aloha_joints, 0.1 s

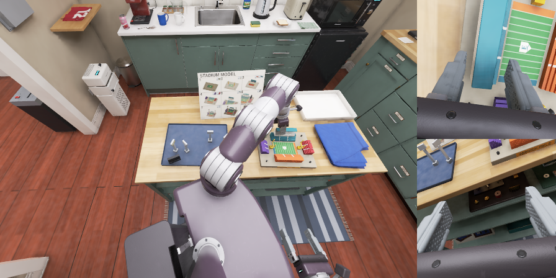R joints 32 53 24 139 -86 -63 153, 251 -87 194, 29 87 -39, 90 -38 -19, 94. L joints 27 66 7 70 36 34 99, 556 358 107, 28 -22 -93, -41 -91 9, 50. Torso joints 838. Base. Head 67 60. Camera -47 46 862, 20 47 -86, 92 -38 0
[0.479, 1.155, 0.118, 1.225, 0.634, 0.591, 1.731, 0.53, 0.550, 0.932, 0.413, 2.426, -1.498, -1.102, 2.663, 1.00, 0.838, 0.000, 0.000, 0.000, 1.177, 1.045]

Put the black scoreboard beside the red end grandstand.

[0.500, 1.003, 0.139, 1.355, 0.623, 0.598, 1.730, 0.53, 0.550, 0.932, 0.413, 2.427, -1.497, -1.103, 2.661, 1.00, 0.838, 0.000, 0.000, 0.000, 1.175, 1.046]
